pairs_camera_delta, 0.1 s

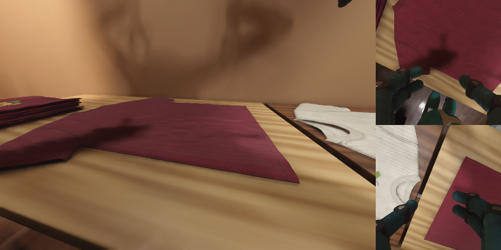R 264 -192 177, 0 93 38, -98 8 -20, 52, tips 0 -40 146, 12 29 147, -12 29 147. L -218 -304 254, 0 93 38, 98 -8 20, 53, tips 0 40 146, 12 -30 147, -12 -30 147. Base. Head 15 22. Camera 151, 0 -93 -37

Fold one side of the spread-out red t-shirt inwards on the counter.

R: position x=-14 y=+17 z=-1 rotation rx=-0.5 ry=-5.6 rz=-2.2 grip=-12 thumb thumb_x=+0 thumb_y=+12 thumb_z=+0 index index_x=+0 index_y=-2 index_z=+0 middle middle_x=+0 middle_y=-2 middle_z=+0 | L: position x=-22 y=+26 z=-6 rotation rx=+0.0 ry=-5.6 rz=-2.2 grip=-14 thumb thumb_x=+0 thumb_y=-12 thumb_z=+0 index index_x=+0 index_y=+4 index_z=+0 middle middle_x=+0 middle_y=+4 middle_z=+0
